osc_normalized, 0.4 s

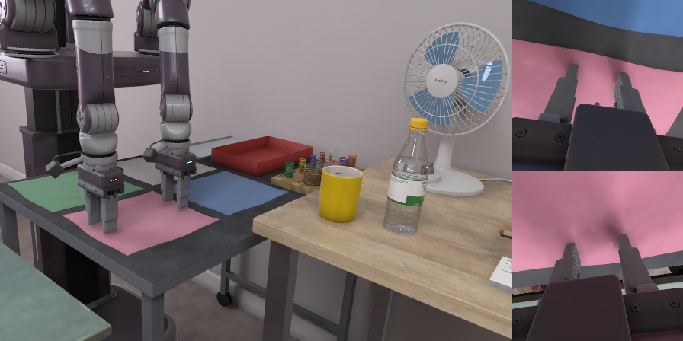R 396 -226 21, -1 0 -100, 100 -1 -1, 46. L 399 -28 21, 0 0 -100, 100 -2 0, 44. Base. Camera 1158 -701 421, -58 76 -30, 78 62 7

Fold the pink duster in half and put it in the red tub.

[0.003, 0.004, -0.043, 0.000, 0.000, 0.000, 0.02, -0.001, 0.003, -0.045, 0.000, 0.000, 0.000, 0.06, 0.000, 0.000, 0.000]
